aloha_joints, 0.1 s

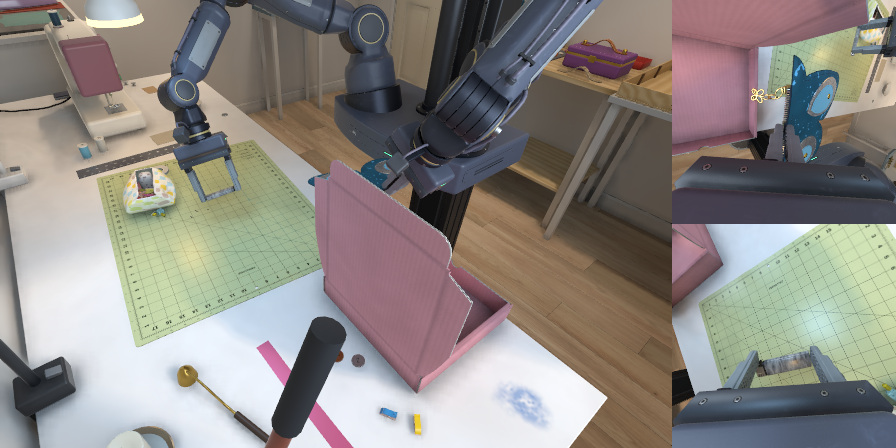R joints 19 62 26 79 -23 48 -53, 548 -114 109, -5 44 -90, 89 -38 -24, 73. L joints 46 17 27 121 4 48 -23, 343 227 234, 0 -53 -85, 0 -85 53, 4. Torso joints 570. Base. Camera 768 610 621, -47 -60 -65, -80 60 2
[0.805, 0.298, 0.477, 2.115, 0.078, 0.833, -0.393, 0.03, 0.337, 1.077, 0.457, 1.379, -0.401, 0.840, -0.924, 0.66, 0.570, 0.000, 0.000, 0.000]

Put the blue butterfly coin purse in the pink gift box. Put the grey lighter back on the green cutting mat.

[0.898, 0.349, 0.454, 2.062, -0.012, 0.831, -0.455, 0.00, 0.227, 1.114, 0.420, 1.299, -0.509, 0.881, -0.996, 0.64, 0.570, 0.000, 0.000, 0.000]
